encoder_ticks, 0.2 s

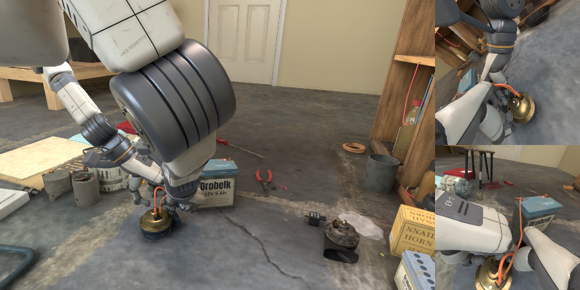R joints 29 21 -96 70 17 -11 64, 264 58 45, -32 34 -88, 82 57 -7, 0, tips 9 51 120, 18 47 124, 6 45 63, -10 43 56, -22 41 51. L joints -7 36 -66 96 -36 -37 72, 229 70 58, 4 -2 -100, -91 42 -5, 7, tips 17 -32 107, 17 -65 109, 7 -44 74, -10 -40 66, -21 -39 59. Torso joints 20. Camera 116 -474 441, 43 83 -37, 89 -44 4
2375,2285,950,2845,2247,1927,2781,0,9,51,120,18,47,124,6,45,63,-10,43,56,-22,41,51,1970,2456,1302,3142,1643,1624,2867,7,17,-32,107,17,-65,109,7,-44,74,-10,-40,66,-21,-39,59,20

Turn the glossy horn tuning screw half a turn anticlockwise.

2372,2276,945,2823,2248,1933,2779,0,17,63,116,20,33,117,6,45,63,-10,43,56,-22,41,51,1925,2421,1342,3151,1602,1559,2914,7,17,-32,106,17,-65,109,7,-44,74,-10,-40,66,-21,-39,59,20
